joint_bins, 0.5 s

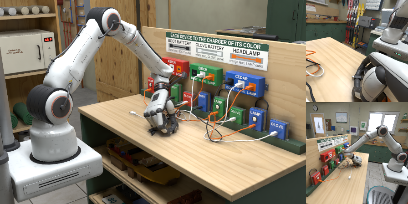R joints -15 40 92 -58 105 160, 550 -24 -1, 15 -42 -89, -94 -35 1, 0, tips 22 50 154, 27 79 158, 9 64 89, -14 61 79, -31 60 72. Torso joints 517. Base. Camera -312 -1111 570, 55 78 -30, 81 -58 -2

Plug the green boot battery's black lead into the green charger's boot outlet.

128 128 128 128 128 128 25 130 121 129 126 137 127 128 127 134 128 125 135 128 126 133 128 128 128 128
